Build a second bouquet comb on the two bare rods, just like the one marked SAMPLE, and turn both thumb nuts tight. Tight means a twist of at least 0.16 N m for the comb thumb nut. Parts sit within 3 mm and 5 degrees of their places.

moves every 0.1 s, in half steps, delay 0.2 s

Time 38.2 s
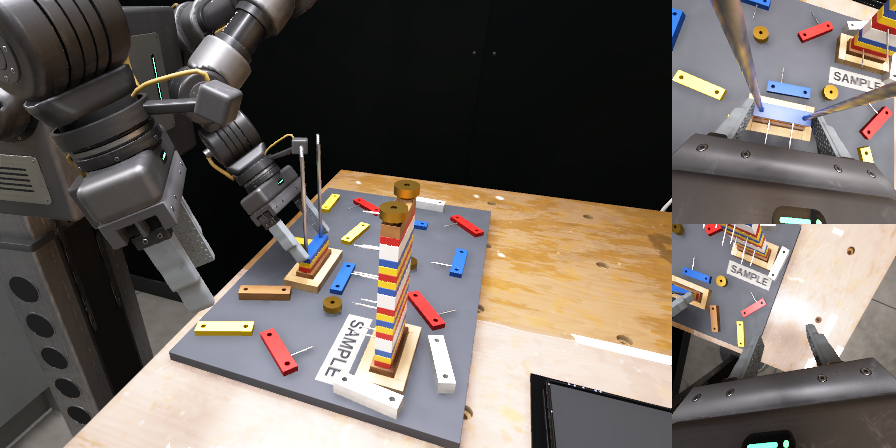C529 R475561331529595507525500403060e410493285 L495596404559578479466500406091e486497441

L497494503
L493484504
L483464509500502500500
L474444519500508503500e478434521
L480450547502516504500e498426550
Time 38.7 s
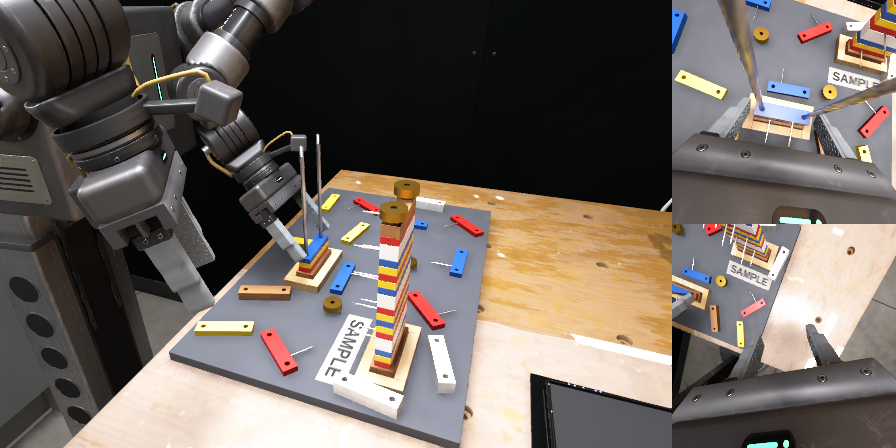C529 R475561331529595507525500403060e410493285 L493593405559578479466500406089e485494442

L509482587503528508500e548460604
L544518617505530510460e599512658
L575538627503522508460e615548697
L594540625503508506460
L602534619501498501460
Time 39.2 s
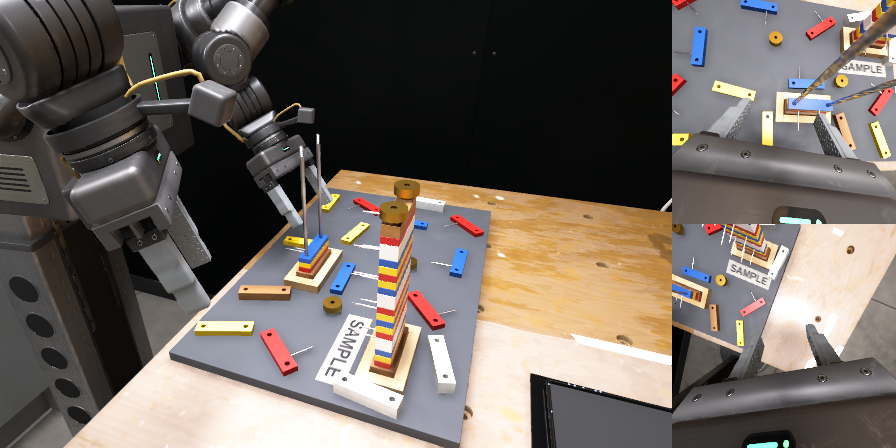C529 R475561331529595507525500403060e410493285 L498590424551581470449500414086e497489468

L606524612499492499460
L610522611498490496472
L616518610497488494500e489562691
L619514608497488494500e472552665
L611510595497490494500
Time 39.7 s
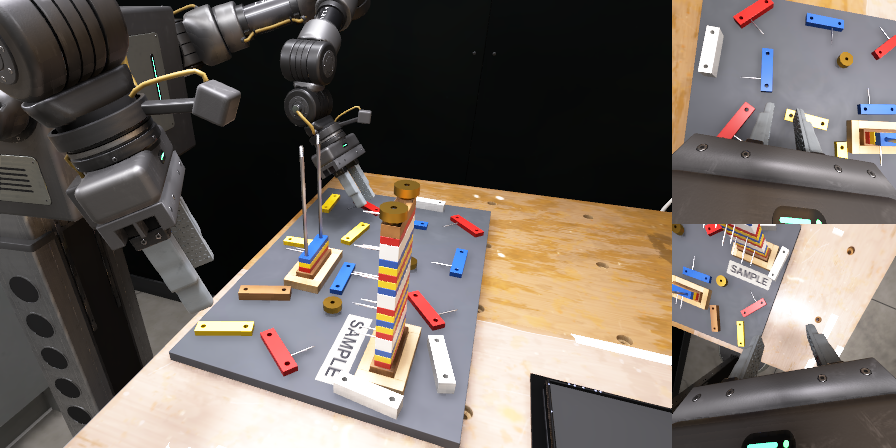C529 R475561331529595507525500403060e410493285 L527598454553580473455500411029e507506518

L593506576498492493500
L570502554
L549498532498498496500
L530498517
hold
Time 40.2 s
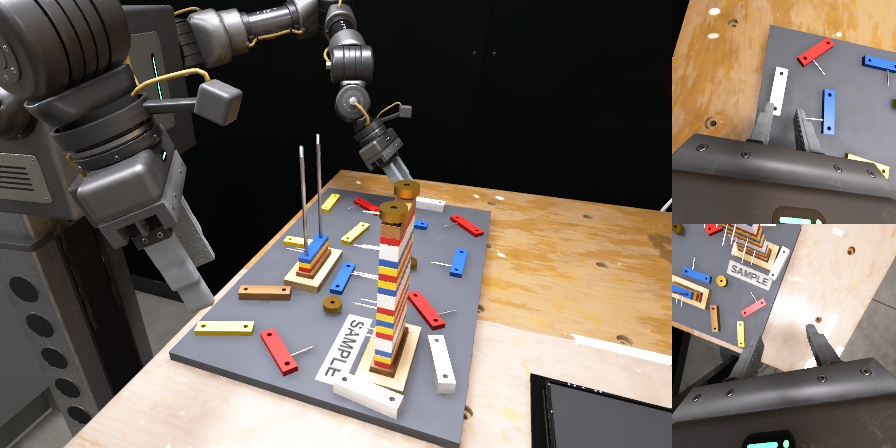C529 R475561331529595507525500403060e410493285 L545599468557578475459500409029e500514541

hold
hold
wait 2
L500500497
hold
hold
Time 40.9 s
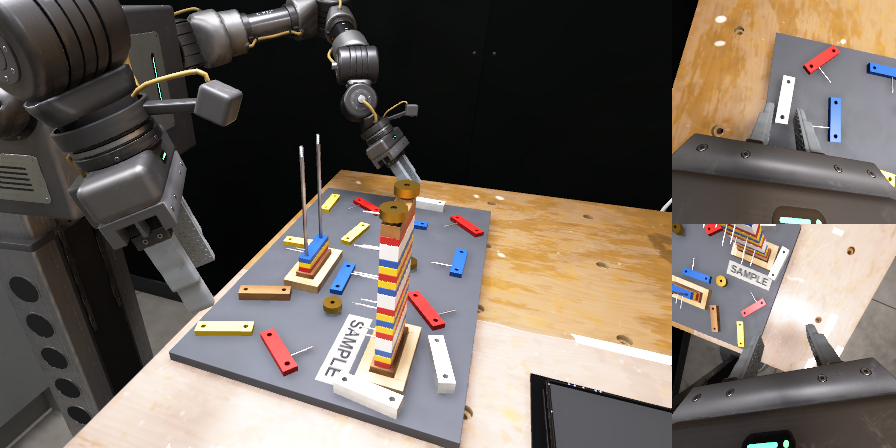C529 R475561331529595507525500403060e410493285 L546599469557578475459500409029e500514542

hold
L500512500
L499524499500498500500
L499536499
L500538497
L500530500
